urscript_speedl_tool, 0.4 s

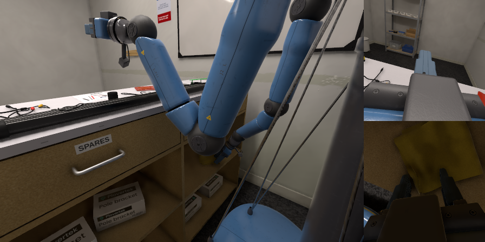R 218 614 952, -54 83 15, 19 -5 98, 54. L -291 -104 595, -86 -12 50, 51 0 86, 0. Camera 1041, -1 34 94, 100 2 0

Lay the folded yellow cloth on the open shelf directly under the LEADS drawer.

speedl(in_tool([-0.009, 0.000, 0.019, 0.00, 0.00, 0.00]), a=5) # right
rq_move(140) # right
speedl(in_tool([0.000, 0.000, 0.000, 0.00, 0.00, 0.00]), a=5) # left
rq_move(255) # left
